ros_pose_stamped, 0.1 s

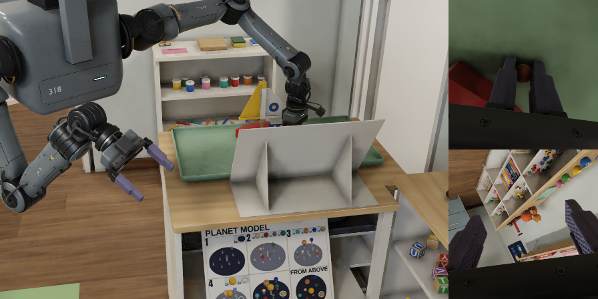R 506 -48 1045, 77 32 -54, -16 93 32, 94. L 240 708 781, 0 0 -100, 26 -97 0, 20. Base. Camera 1474 -658 1746, -67 57 -48, 65 76 0
right_pose: {position: {x: 0.5063, y: -0.0475, z: 1.0450}, orientation: {x: 0.000, y: 0.879, z: 0.183, w: 0.441}}
right_gripper: {position: 0.0940}
left_pose: {position: {x: 0.2396, y: 0.7079, z: 0.7813}, orientation: {x: 0.992, y: 0.130, z: 0.000, w: 0.002}}
left_gripper: {position: 0.0199}
base: {forward: 0.0000, left: 0.0000, turn_left: 0.000}

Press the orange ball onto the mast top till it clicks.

right_pose: {position: {x: 0.5064, y: -0.0476, z: 1.0452}, orientation: {x: 0.000, y: 0.879, z: 0.183, w: 0.441}}
left_pose: {position: {x: 0.2396, y: 0.7079, z: 0.7853}, orientation: {x: 0.991, y: 0.130, z: 0.000, w: 0.003}}
left_gripper: {position: 0.0002}
base: {forward: 0.0001, left: 0.0001, turn_left: 0.000}
